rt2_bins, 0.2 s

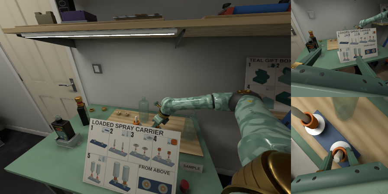R 507 -406 98, 36 8 -93, 18 -98 -2, 41. L 414 231 287, 48 -85 -22, -87 -42 -25, 110. Base. Head -36 28. Camera 151 -54 574, 71 -53 -46, -59 -80 0

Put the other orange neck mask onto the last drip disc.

0 128 128 128 128 128 128 106 128 128 128 128 128 128 0 128 128 128 128 128
